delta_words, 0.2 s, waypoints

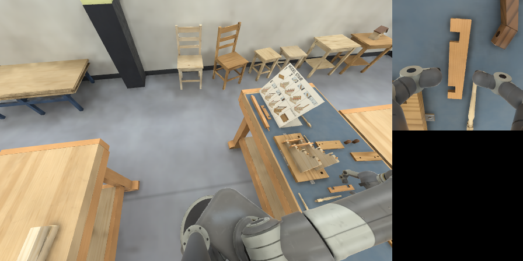R 868 827 140, -1 100 0, 14 0 -99, 40, tips 0 -33 158, 30 125 157, 0 30 160, -30 122 159. Base. Camera 867, 0 84 54, 100 0 0

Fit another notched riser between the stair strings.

R right 3 down 14 near 2 tipnear 1 cw 1t500500500i500500499m500500500r500504497 B500500500
